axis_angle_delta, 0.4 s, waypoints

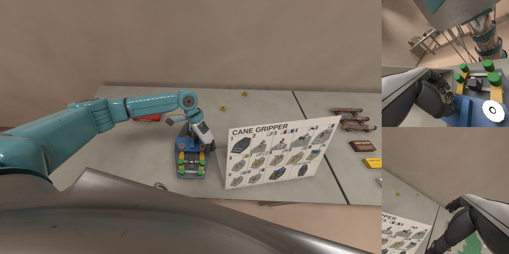R 426 -362 1298, 0 0 -100, 100 0 0, 96, tips 15 -12 123, 21 106 124, 4 106 125. L 372 39 879, 1 1 -100, 48 88 1, 35, tips 15 -21 124, 24 -72 125, 6 -72 126. Base. Head 15 57. Camera 111 18 1427, 52 14 -84, 26 -97 0

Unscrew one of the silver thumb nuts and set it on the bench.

right position: 0.0 0.0 0.0; rotation: 0.98 0.09 0.17 0.1
left position: -0.1 -0.2 -0.5; rotation: 0.00 0.01 -1.00 48.6; gripper: 3.6; thumb: 0.1 0.0 0.0; index: 0.0 0.0 0.0; middle: 0.0 0.0 0.0
base: 0.0 0.0 0.0
head: -0.1 0.0
